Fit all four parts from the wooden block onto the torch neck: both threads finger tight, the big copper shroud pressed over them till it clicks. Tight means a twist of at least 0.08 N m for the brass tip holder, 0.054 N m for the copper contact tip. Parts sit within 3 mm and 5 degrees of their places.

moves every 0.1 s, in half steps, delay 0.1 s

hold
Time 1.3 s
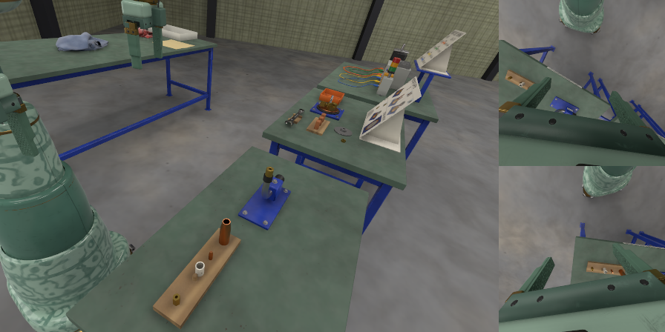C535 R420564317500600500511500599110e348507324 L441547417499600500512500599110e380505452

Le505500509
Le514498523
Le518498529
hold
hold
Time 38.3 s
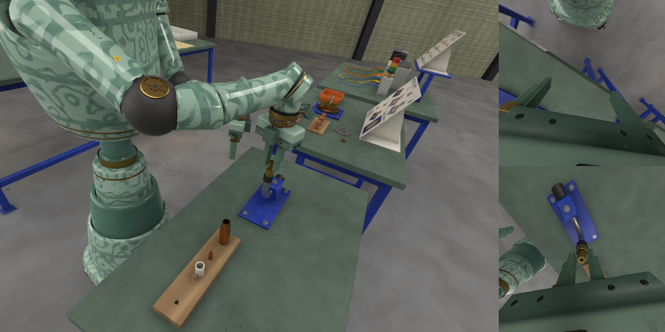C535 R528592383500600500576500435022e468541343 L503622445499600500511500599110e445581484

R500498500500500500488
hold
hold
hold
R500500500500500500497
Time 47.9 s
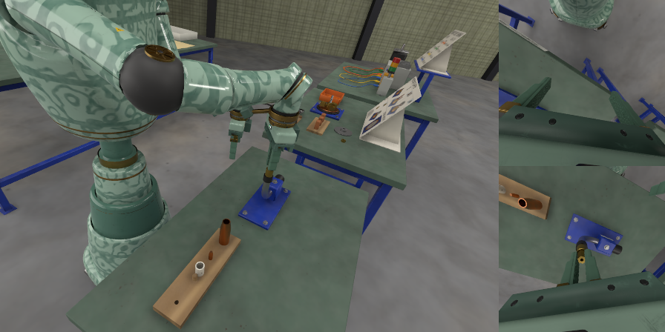C535 R528592383500600500496500600013e470530340 L503622445499600500511500599110e445581484

R499500497499602502500
R499500497500604500500
R499500497500600500500
R499500497499580502500
R499500497500560500500
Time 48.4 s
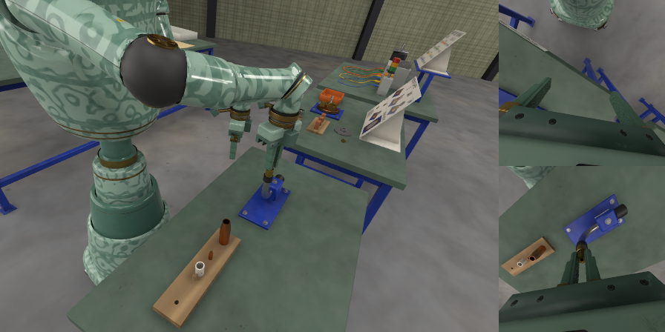C535 R528592383500600500578500563013e471527339 L503622445499600500511500599110e445581484

R499500497500544500500
R499500497500532500500
R499500497500524500500
R499500497500516500500
R499500497500508500500
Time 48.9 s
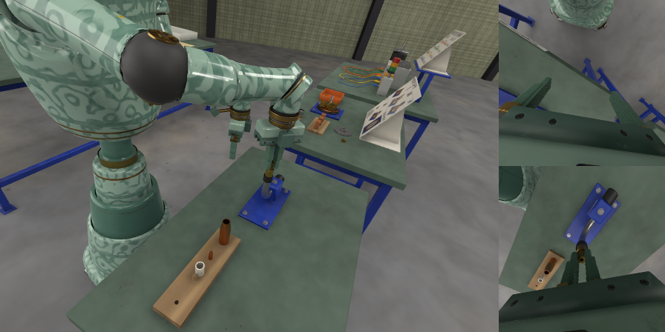C535 R528592383500600501594500534013e472525339 L503622445499600500511500599110e445581484

hold
hold
R499500497500502500514
hold
hold
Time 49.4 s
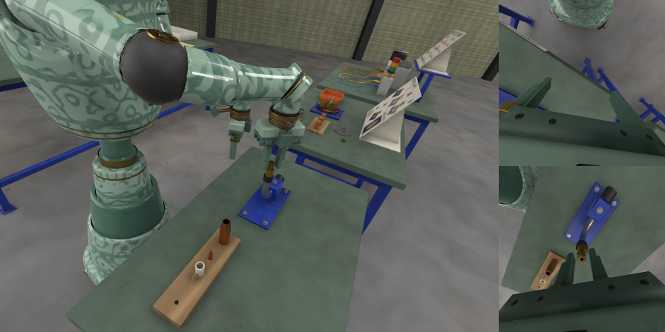C535 R528592383500600501595500532027e472525339 L503622445499600500512500599110e445581484

hold
hold
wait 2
R500486500
R497470497500498500500
R487462479500486500500
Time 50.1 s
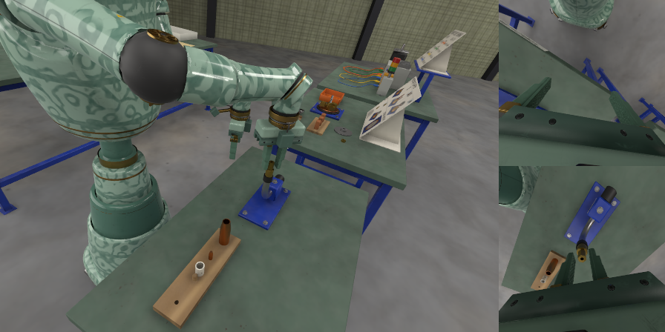C535 R528591383500600501595500531027e472525339 L503622445499600500511500599110e445581484

R473462461500474500511
R459474442500458500500
R452486428500446500500
R449498425499440502500
R447504424499438502500
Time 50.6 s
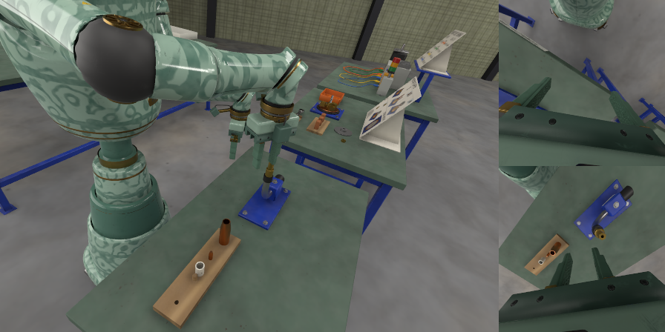C535 R520584371501600501581499558038e464521326 L503622445499600500511500599110e445581484

R447508424500440500500
R447512424500440500500
R448518426500440500500
R450526429499440502500
R452536432499440502500
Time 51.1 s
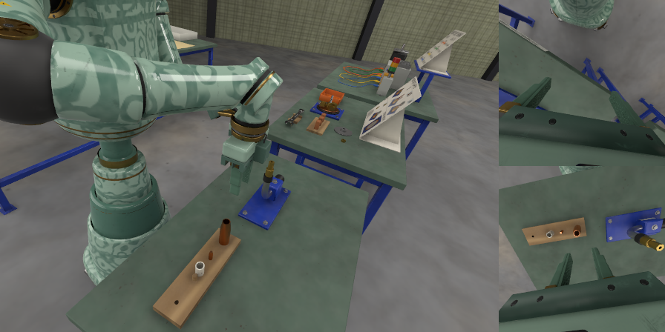C535 R506586350501600501536499593038e446523310 L503622445499600500511500599110e445581484

R455544436500440500500
R459554442500440500500
R463564448498440499500
R471574460498440499500
R477580471500442500500
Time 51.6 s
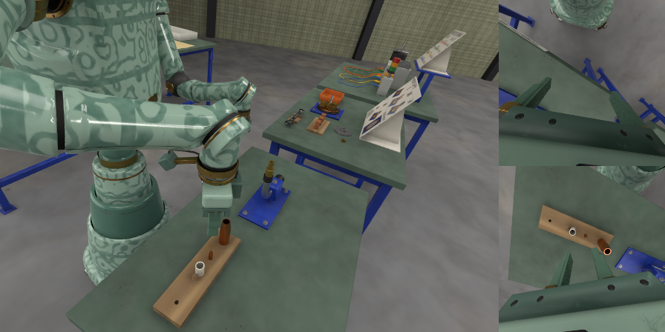C535 R494600333500600500480500598038e431527304 L503622445499600500511500599110e445581484

R484580480500452500500
R491574490501466498500
R496556498501482498500
R498536499
R500516500
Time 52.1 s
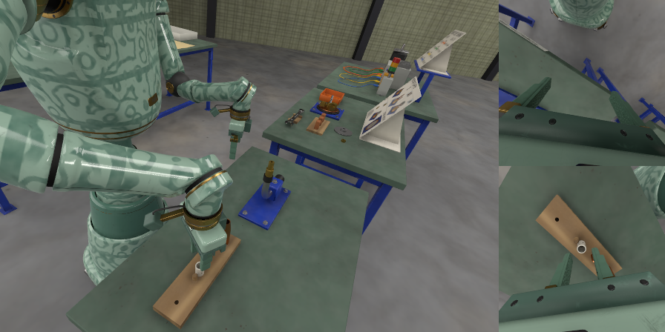C535 R490620328499600501445499584038e430534305 L503622445499600500511500599110e445581484

R500504500
hold
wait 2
R499506502
R499514502
R500524500
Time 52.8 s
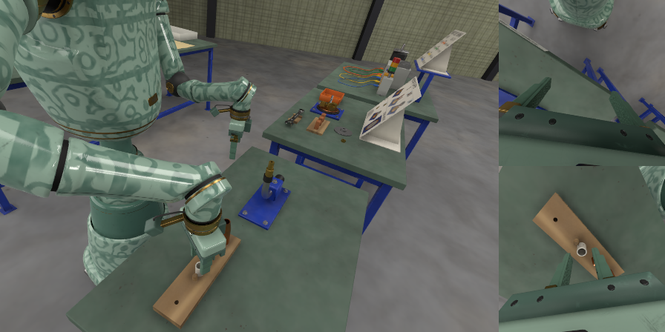C535 R490623329500600501445499584038e430536306 L503622445499600500511500599110e445581484

R500528500
R499524502
R498518499
R500508500
R500502500498500499500
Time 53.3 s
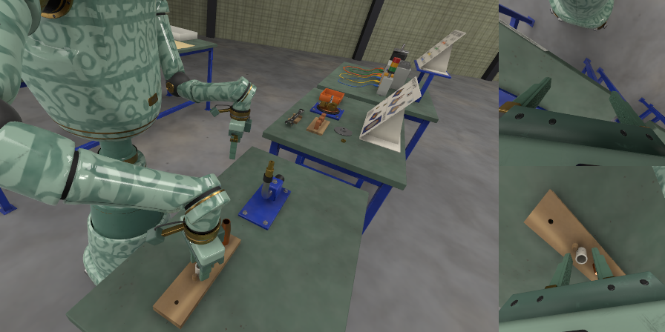C535 R490629328500600501445499584038e431539308 L503622445499600500511500599110e445581484

hold
R499498502500500500478
hold
hold
hold
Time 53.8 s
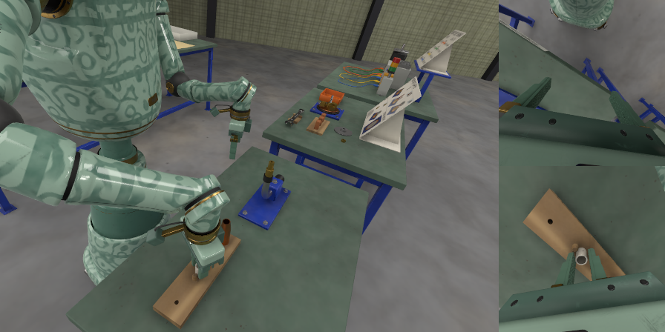C535 R491630328500600500445500584019e431539308 L503622445499600500511500599110e445581484

hold
hold
hold
R498486499
R498468499500498500500
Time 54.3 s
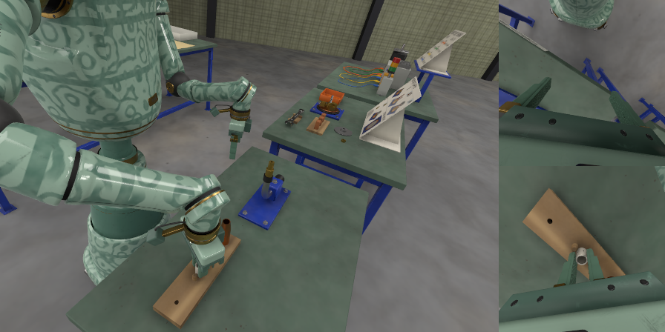C535 R491629329500600500445500583020e431539308 L503622445499600500511500599110e445581484

R502442501501492498500
R503422503499482497500
R509408510499470497500
R512400518498462495500
R518398529498458495500
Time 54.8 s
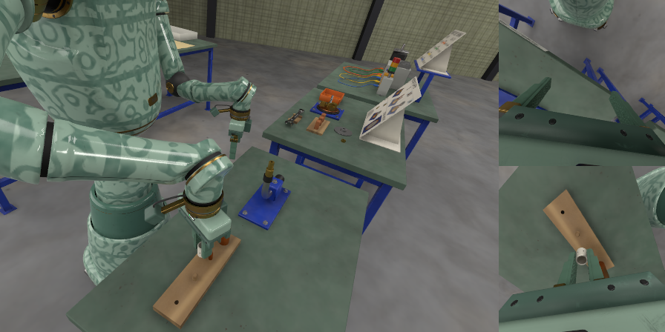C535 R492610330503600500432502573020e428532304 L503622445499600500511500599110e445581484

R525404539498456495500
R537414552496456494500e537480509
R542424565496458494500e551484517
R547438574495458496500
R553452581495458496500
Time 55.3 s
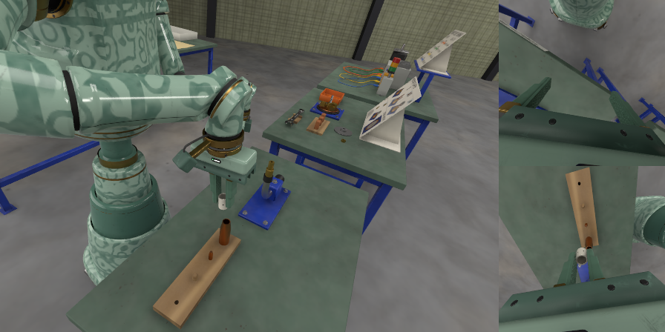C535 R501587343509600499409509540020e434525304 L503622445499600500511500599110e445581484

R555464586494458493500
R556474589494458493500
R557484591494458493500
R557492591494460493500
R554502588494468493500
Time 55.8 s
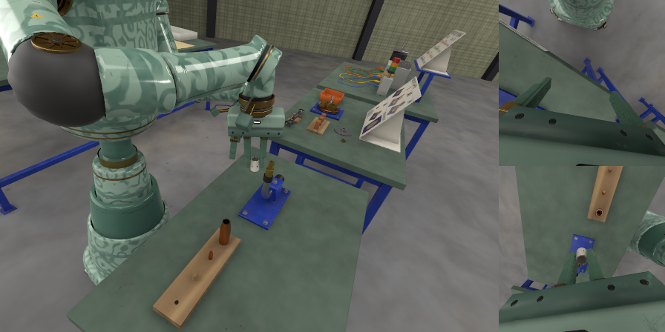C535 R516579367514599498401514500020e454526317 L503622445499600500511500599110e445581484

R550508582496476494500
R536514559
R519518532
R506514511
R501506503
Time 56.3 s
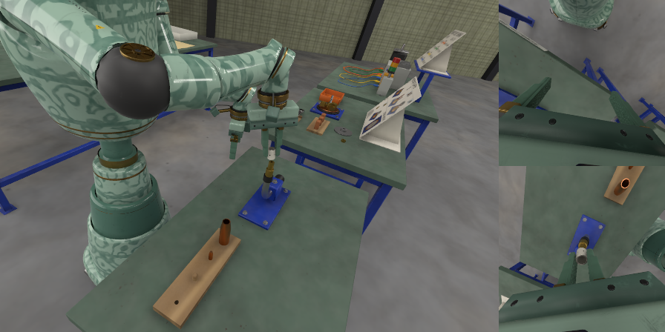C535 R526582383517599497402516485020e467529332 L503622445499600500511500599110e445581484

R500500500500500500500
hold
R498500499
R498504499
R499508502
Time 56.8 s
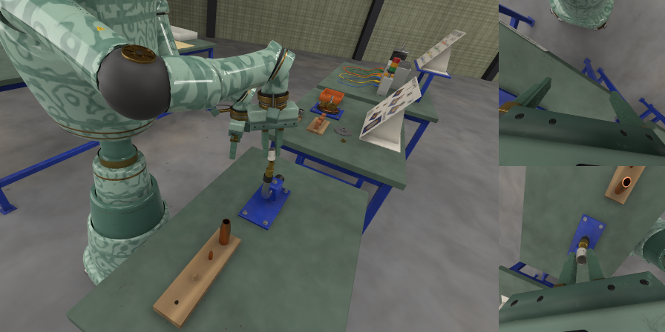C535 R526583383517598497402517485020e467530333 L503622445499600500511500599110e445581484

R499510502
R500510500
hold
R503502499
R504500500
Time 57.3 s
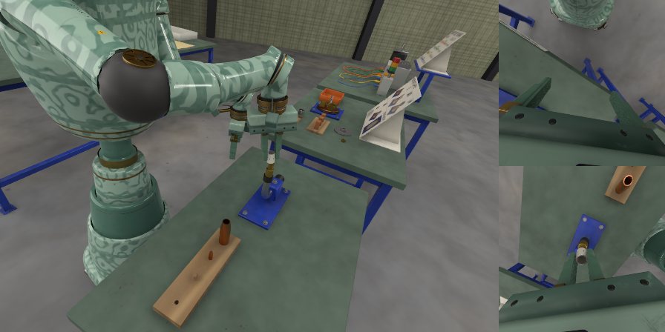C535 R527585383517598497402517486020e467531333 L503622445499600500511500599110e445581484

R506500500501500503500
R506500500500500504500
R504502500501500507500
R503504499502500512500
R503506499501500513500
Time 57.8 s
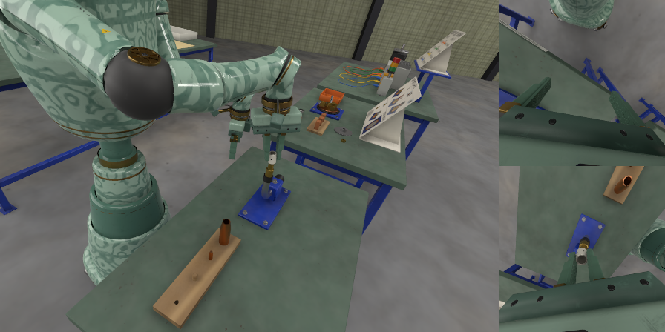C535 R528585383512599498402511486020e468530335 L503622445499600500512500599110e445581484

R502510501501500513500
R500512500502500512500
R499516502501500507500
R499518502502500505500
R499516502500500504500
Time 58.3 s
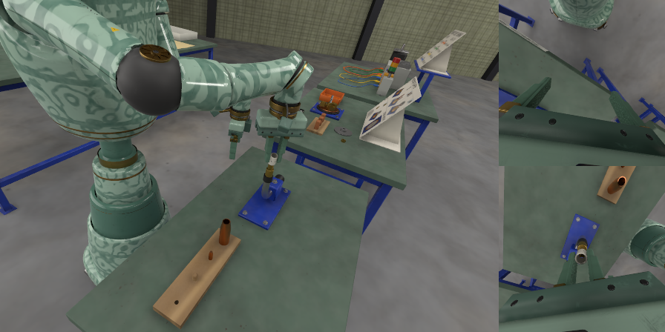C535 R528587383501600500401501486020e470530339 L503622445499600500512500599110e445581484

R500498500498500499500
hold
R500498500502500501500
hold
hold
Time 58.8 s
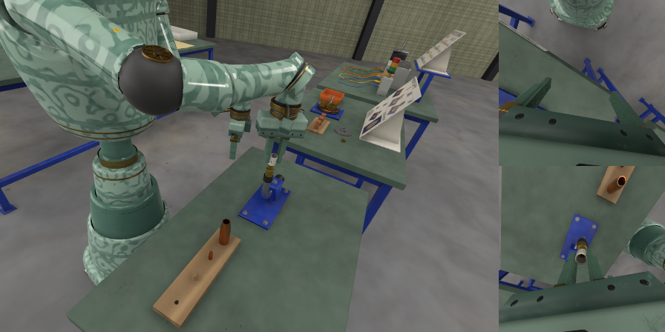C535 R528587383500600500401500486020e470530339 L503622445499600500511500599110e445581484

hold
R496494500
R493488501
R492484503499500493500
R490482502498500484500
R492482503498500478500
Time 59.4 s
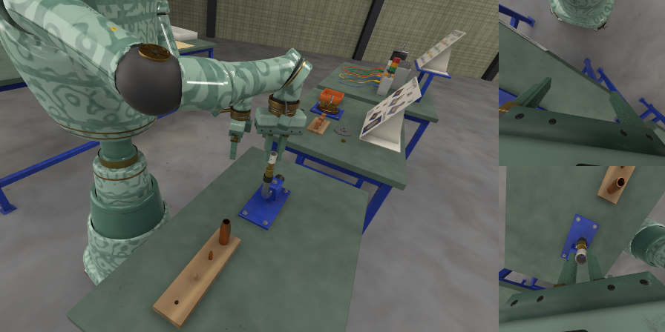C535 R527585383505600499401504486020e470529338 L503622445499600500511500599110e445581484

R496486500498500480500
R498492499498500488500
hold
hold
hold
R503504497498500510500
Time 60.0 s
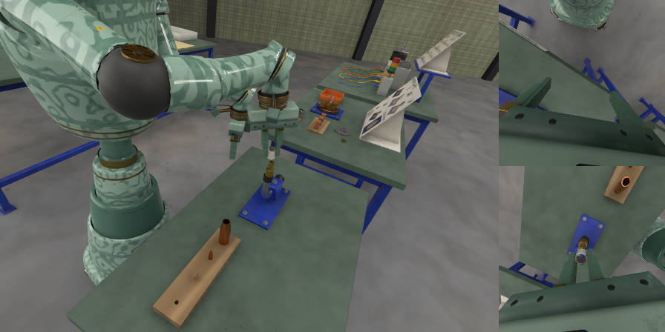C535 R526583383516599498402516486020e467529333 L503622445499600500511500599110e445581484

R509510495497498523500
R510510498499496528500
R510508498498498525500
R503504497498500514500
R500500500500500504500
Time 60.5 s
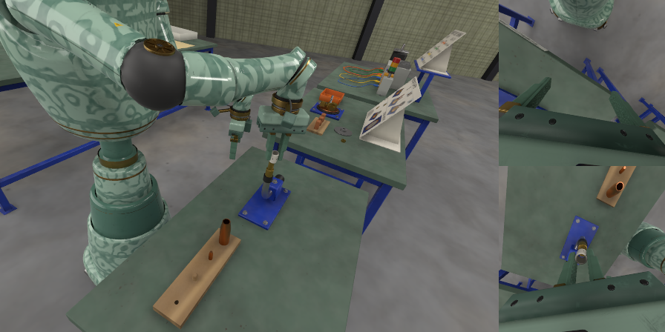C535 R528585382498600497401497484020e472528341 L503622445499600500511500599110e445581484

hold
hold
hold
R498504499
R497506501
R497506501
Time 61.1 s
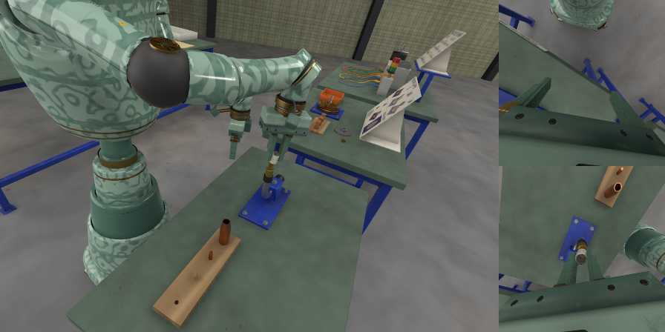C535 R528585382496600497401495484020e472528342 L503622445499600500511500599110e445581484

R498504504
R498502506498500499500
R497500507496500498500
R497502507494500498500
R498502506491500496500
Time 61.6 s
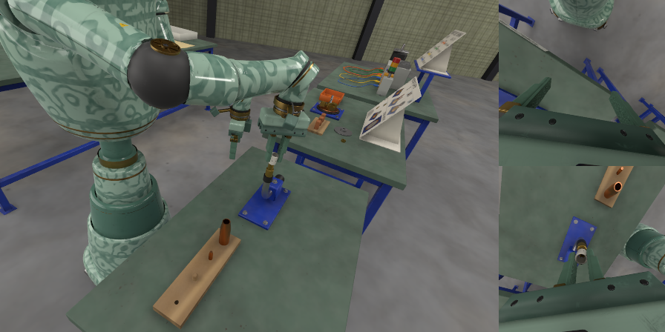C535 R528586383496600495401496484020e472528342 L503622445499600500512500599110e445581484

R498502504487500495500
R498502504487500495500
R498504504489500495500
R499506502489500495500
R499508502491498496500
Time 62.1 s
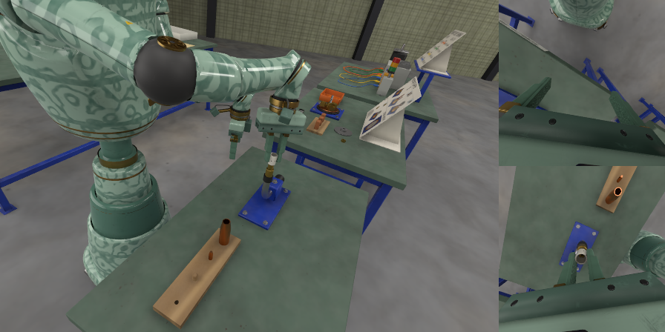C535 R528587383501599484401498485020e474528345 L503622445499600500511500599110e445581484

R497508501494500498500
R497510501498500499500
R499512502
R499510502
R499508502
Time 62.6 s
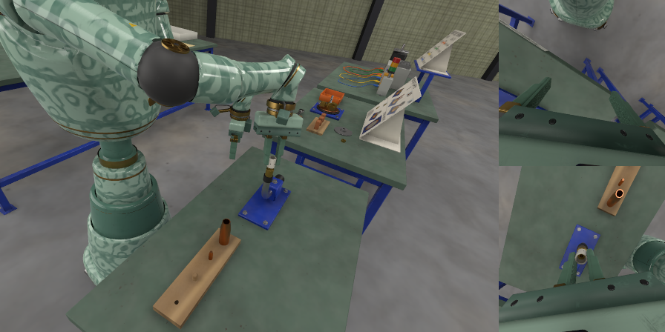C535 R528590383502598479401499484020e474529346 L503622445499600500511500599110e445581484

R499508502
R499506502
hold
hold
R500500500
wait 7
R500500500500500500514
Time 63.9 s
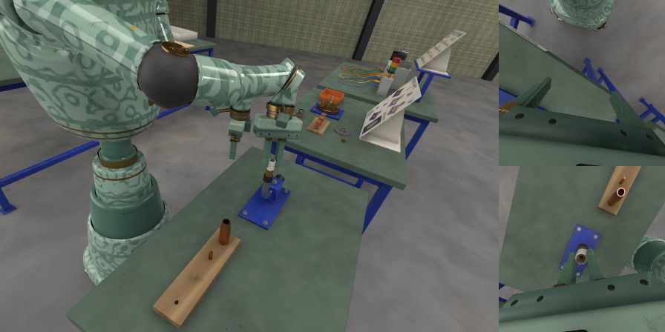C535 R528592383502598479401499484020e474530346 L503622445499600500511500599110e445581484

hold
hold
hold
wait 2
R498482499
R495466496500498500500
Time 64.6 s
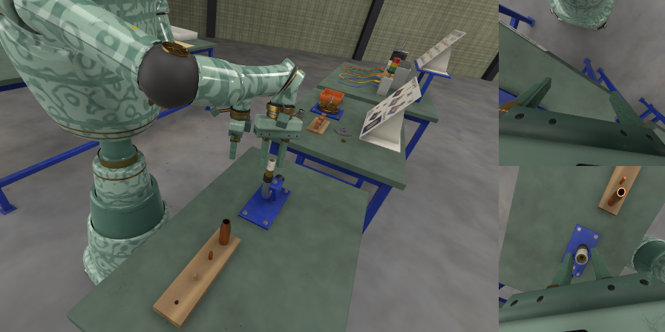C535 R528591383502598479401499484034e474530346 L503622445499600500511500599110e445581484

R482456475501490503500
R466456451502480505495
R451472430506466507500
R443492418509456510500
R439506414509452510500
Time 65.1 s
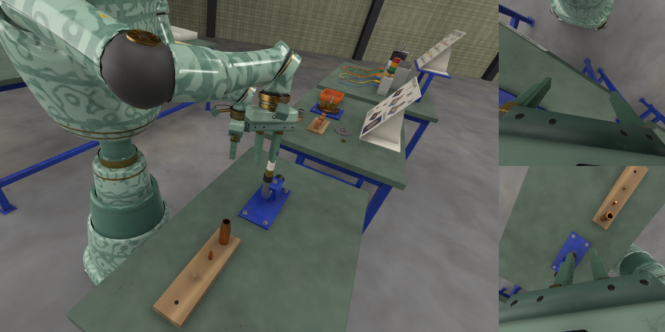C535 R520582372503598483406497465029e468525333 L503622445499600500512500599110e445581484

R438514415507450509500
R440526416507450509500
R443540420510450508500
R448556428508450506500
R455568438508450506500
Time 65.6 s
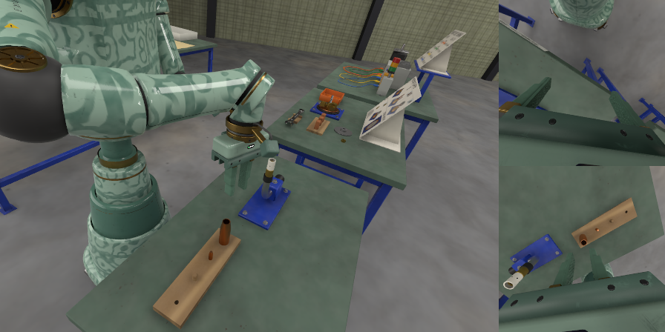C535 R504589349501600492433495426029e447529313 L503622445499600500511500599110e445581484

R464582450509450504500
R472590462507452503500
R480596476506460500500
R488592486504472500500
R494572493503486499500
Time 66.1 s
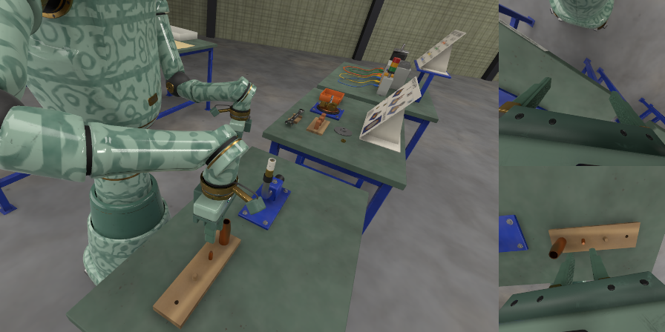C535 R496613338500600499469499405029e434537308 L503622445499600500511500599110e445581484

R498548499
R499524502
hold
hold
hold
hold
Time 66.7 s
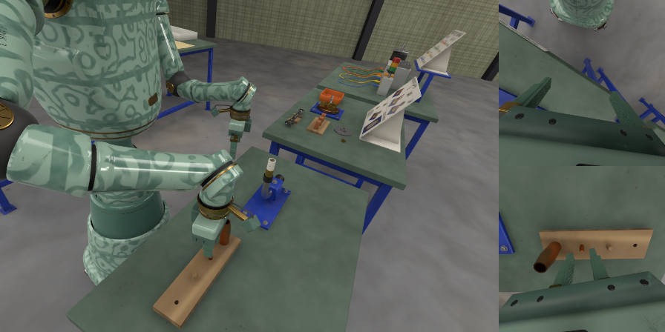C535 R496622338500600500472500404029e433542311 L503622445499600500511500599110e445581484

hold
R500508500
R498516499
R497526501
R500532500
R500526500
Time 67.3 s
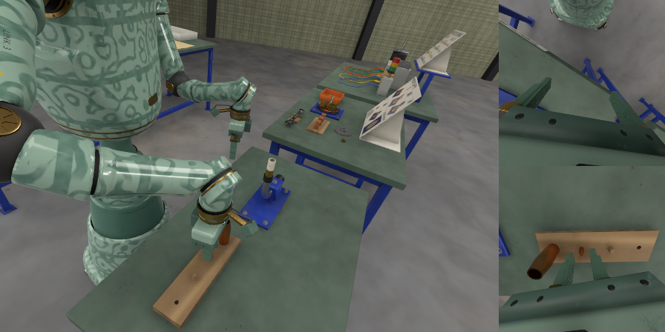C535 R495627338500600500472500404029e434544312 L503622445499600500511500599110e445581484

R500518500
R500510500500500500500
hold
hold
R497498501500500500479
hold
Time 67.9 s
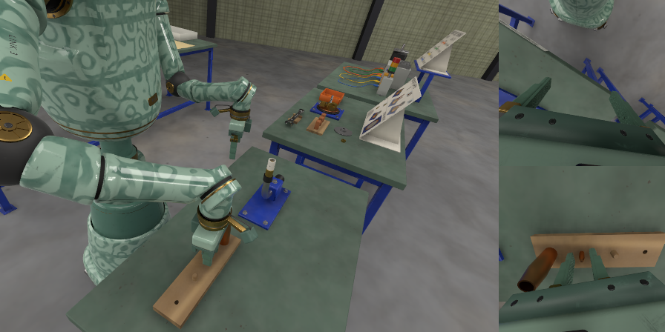C535 R496631338500600500473500404029e434546313 L503622445499600500511500599110e445581484

R500500500
hold
hold
hold
R500486500
R500470500500498500500
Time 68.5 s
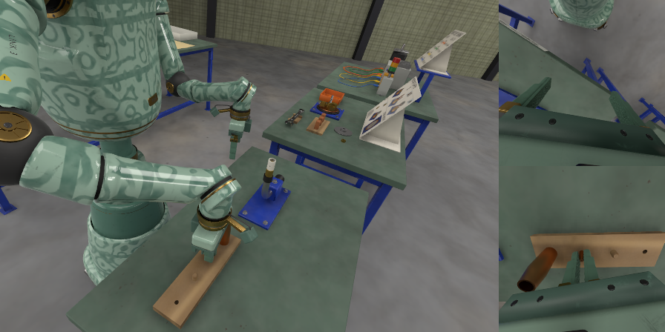C535 R495630338500600500473500404009e434546313 L503622445499600500511500599110e445581484

R500448500500490500500
R501428503500482500500
R504412506500470500500
R506404511500462500500
R512400518499458502500
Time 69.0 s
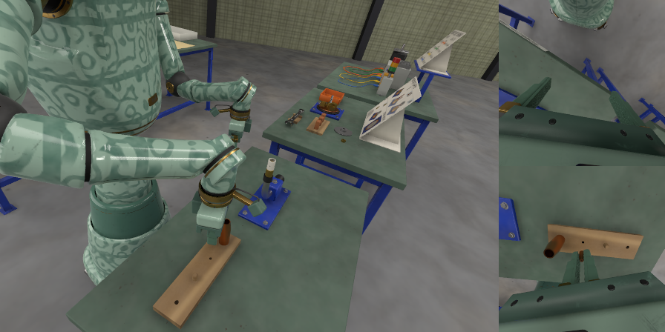C535 R496612339501600500490500401009e433539309 L503622445499600500511500599110e445581484

R518402525499456502500
R526408537501456503500
R533414546501458503500
R540424556500458500500
R545438564500456500500
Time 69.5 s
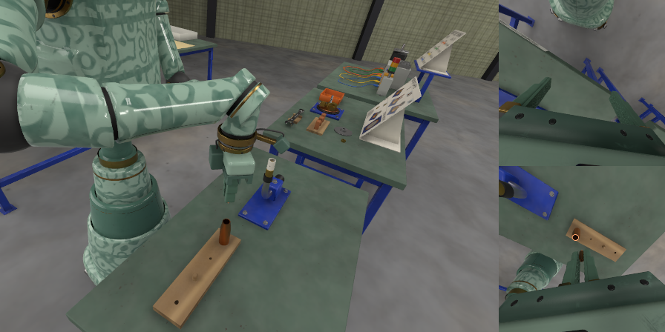C535 R503587348500600500530500405009e440531309 L503622445499600500511500599110e445581484

R552454574500456500500
R556466580500458500500
R557478582500458500500
R557488582500460500500
R555498581501468498500
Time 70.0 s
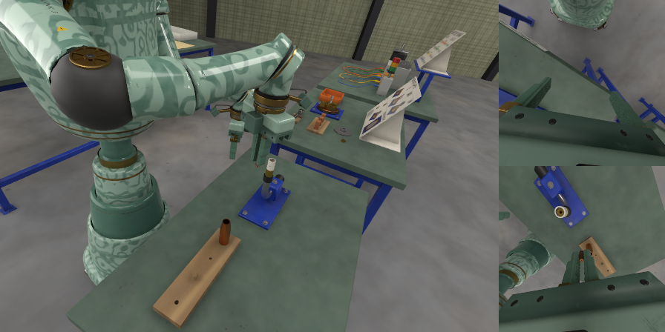C535 R518578369499600500566500424009e459529323 L503622445499600500511500599110e445581484

R549506575501476498500
R535516551501488498500
R519520527501496498500
R507514509
R501506503
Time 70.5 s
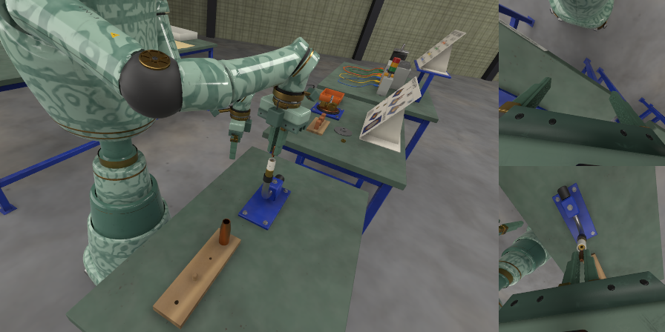C535 R528581383499600500576501436009e470532340 L503622445499600500511500599110e445581484

hold
hold
R500504500
R500510500
R499512502
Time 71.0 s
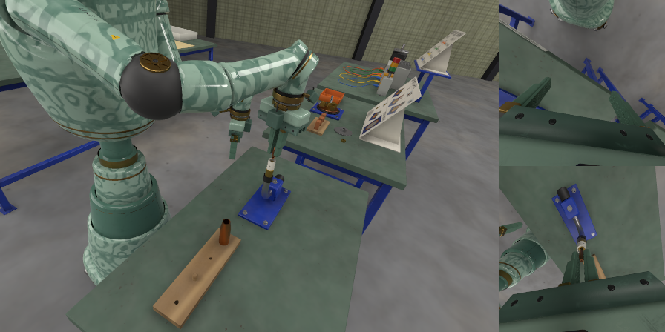C535 R528582383500600500576500435009e470533340 L503622445499600500511500599110e445581484

R499512502
R498510499
R498508499
R498508499
R499506502
